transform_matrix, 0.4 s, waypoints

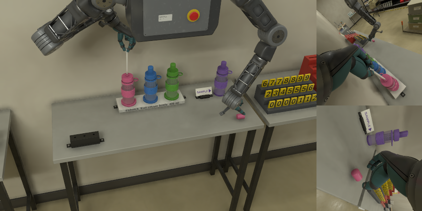R 81 -435 64, -2 -65 -76, 100 -4 1, 52, tips 15 13 124, 24 80 125, 6 81 125, -10 40 66. L 323 127 362, -1 0 -100, 29 96 0, 4, tips 15 -35 124, 24 -53 126, 7 -55 126, -10 -42 59. Base. Camera -1210 346 1213, 76 -19 -62, -23 -97 1
right matrix: 0.033 0.999 -0.018 0.081 0.757 -0.037 -0.653 -0.435 -0.653 0.008 -0.758 0.064; gripper: 0.052; thumb: 0.015 0.013 0.124; index: 0.024 0.080 0.125; middle: 0.006 0.081 0.125; ring: -0.010 0.040 0.066
left matrix: -0.956 0.292 -0.006 0.323 0.292 0.956 -0.001 0.127 0.005 -0.003 -1.000 0.362; gripper: 0.004; thumb: 0.015 -0.035 0.124; index: 0.024 -0.053 0.126; middle: 0.007 -0.055 0.126; ring: -0.010 -0.042 0.059
base: 0.000 0.000 0.000

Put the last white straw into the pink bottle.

right matrix: 0.033 0.999 -0.022 0.081 0.762 -0.039 -0.646 -0.435 -0.646 0.005 -0.763 0.065; gripper: 0.053; index: 0.024 0.081 0.126
left matrix: -0.956 0.292 -0.006 0.324 0.292 0.956 -0.001 0.127 0.005 -0.003 -1.000 0.354; gripper: 0.000; thumb: 0.015 -0.042 0.122; index: 0.024 -0.051 0.125; middle: 0.006 -0.050 0.124; ring: -0.010 -0.041 0.060
